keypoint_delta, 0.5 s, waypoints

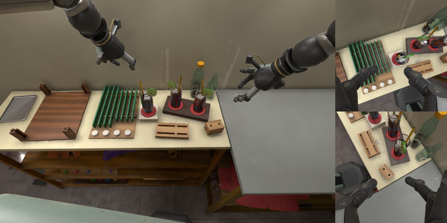R 274 438 434, -40 88 26, 42 -7 90, 54, tips 0 -37 145, 23 100 131, 0 35 147, -23 102 129. L -167 379 521, 16 90 39, 92 0 -38, 50, tips 0 35 145, 23 -103 129, 0 -33 147, -23 -103 129. Base. Head 8 52. Camera 721, 0 79 61, 100 0 0

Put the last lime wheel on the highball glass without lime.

done
